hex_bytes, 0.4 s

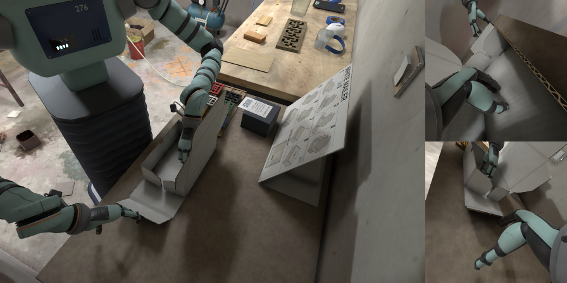R -211 628 254, 8 100 4, 92 -8 38, 81, tips 13 -11 103, 13 85 105, 2 88 105. L -51 649 502, 6 100 -1, 21 0 98, 31, tips 12 -17 105, 17 -59 105, 4 -61 105. Base. Camera 665, 4 75 66, 100 -6 0

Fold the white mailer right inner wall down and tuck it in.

9009706F572F82573100080080080080580880280C8098037F1813805806805800CFF7FB80C8028008008008008008007FE803804
